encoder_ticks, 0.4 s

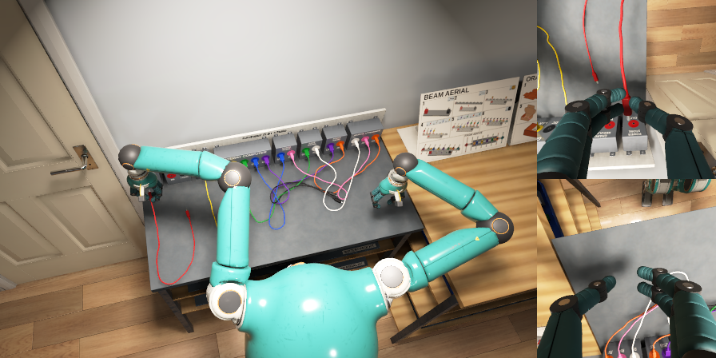R joints 121 104 -82 125 112 -92 -42, 382 -326 144, -1 1 -100, 0 100 1, 27, tips 0 -22 145, 12 22 147, -12 22 147. L joints 145 18 108 92 -119 -88 -166, 451 470 201, 2 1 -100, -1 100 1, 4, tips 0 12 145, 12 -9 146, -12 -10 147. Torso joints 410. Base. Camera -244 175 1384, 52 -8 -85, -11 -99 2
3428,3227,1117,3465,3325,1003,1566,27,0,-22,145,12,22,147,-12,22,147,3699,2248,3275,3100,695,1045,160,4,0,12,145,12,-9,146,-12,-10,147,410,0,0,2048

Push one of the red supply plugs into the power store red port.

3426,3226,1115,3464,3324,1005,1565,27,0,-23,145,12,21,147,-12,22,147,3578,2304,3357,2947,776,1093,240,0,0,-8,135,12,6,139,-12,6,139,411,0,0,2048
